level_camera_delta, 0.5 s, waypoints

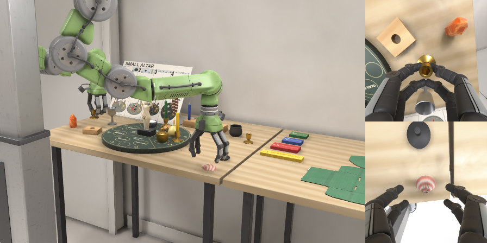R 96 509 1408, 1 100 1, 80 0 -59, 86, tips 18 -54 147, 18 48 146, -18 46 146, -18 -48 146. L -387 497 1929, 0 100 1, -64 -1 76, 10, tips 18 13 146, 18 -13 146, -18 -5 142, -18 5 143. Base. Camera 563, 0 27 96, 100 -1 0

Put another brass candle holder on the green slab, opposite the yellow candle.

R500500500500500500469t500517491i500485485m500487486r500515485 L609496415499500500490t500484493i500525488m500515493r500485492 B500500500
